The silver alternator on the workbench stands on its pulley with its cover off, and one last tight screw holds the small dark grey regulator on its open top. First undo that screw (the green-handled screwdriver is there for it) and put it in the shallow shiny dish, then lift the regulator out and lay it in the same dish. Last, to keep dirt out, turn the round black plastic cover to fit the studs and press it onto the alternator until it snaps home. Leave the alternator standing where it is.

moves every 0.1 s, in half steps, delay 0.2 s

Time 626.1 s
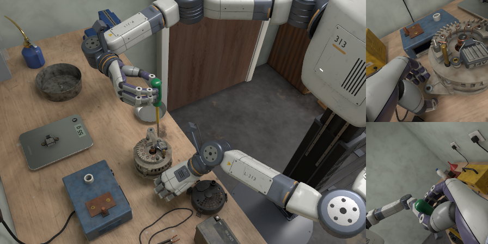C550 R489636393597503477477498403019t517532623i521567625m505566624r488565622l472564609e511622476 L501716369485596524585500552044t515483624i521424625m504424625r488424622l472421609e594654320

R503500519500574500500t500526489m499491496
R504498516500576500500
R504500514500572500500
R505502512501556498500
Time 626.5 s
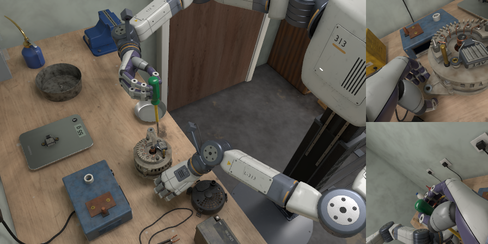C550 R488636395572503431431498428019t517533623i521567625m504566624r488565622l472564609e524620508 L501716369485596524585500552044t515483624i521424625m504424625r488424622l472421609e595654320

R506502510501542498500
R502500507500534500500
R503500505500532500500
R503500503500526500500
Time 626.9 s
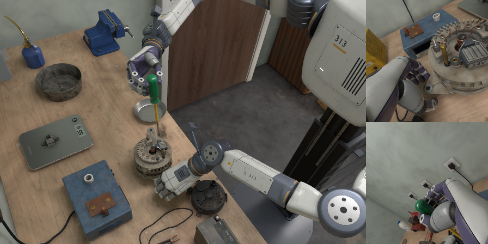C550 R488636396542502409409498458019t516533623i521567625m503566624r488565622l472564609e533621518 L501716369485596524585500552044t515483624i521424625m504424625r488424622l472421609e595654320

R504500501500520500500
R504500501500514500500
R511500489e517562499
R513498485500506500500e524592490
